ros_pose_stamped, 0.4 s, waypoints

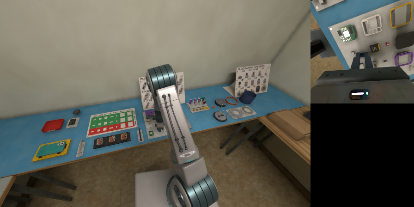R 487 44 12, 0 0 -100, 100 -9 0, 14. Base. Camera 5 140 771, 71 -9 -70, -13 -99 0
pose: {position: {x: 0.4871, y: 0.0441, z: 0.0120}, orientation: {x: 0.739, y: 0.673, z: 0.000, w: 0.000}}
gripper: {position: 0.0136}
base: {forward: 0.0000, left: 0.0000, turn_left: 0.000}

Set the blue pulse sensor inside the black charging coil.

pose: {position: {x: 0.4871, y: 0.0442, z: 0.0315}, orientation: {x: 0.736, y: 0.676, z: 0.000, w: 0.001}}
gripper: {position: 0.0124}
base: {forward: -0.0002, left: 0.0000, turn_left: 0.000}
